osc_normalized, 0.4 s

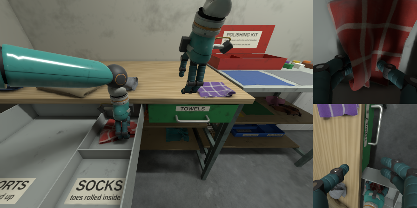R 544 -93 920, 37 9 -93, -92 -11 -38, 59, tips 0 -39 146, 12 37 147, -12 38 146. L 530 125 706, 1 0 -100, 100 0 1, 39, tips 0 31 145, 12 -24 146, -12 -25 146. Base. Head 0 33. Camera 197 0 1056, 84 0 -54, 0 -100 0

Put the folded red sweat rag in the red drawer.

[0.000, 0.000, 0.000, 0.000, 0.000, 0.000, 0.06, 0.000, 0.000, 0.000, 0.000, 0.000, 0.000, 0.000, 0.000, 0.000, 0.004, -0.004, 0.008, 0.000, 0.000, 0.000, 0.31, 0.000, 0.024, 0.009, 0.000, -0.029, 0.010, 0.000, -0.023, 0.011, 0.000, 0.000, 0.000, 0.000, 0.000]
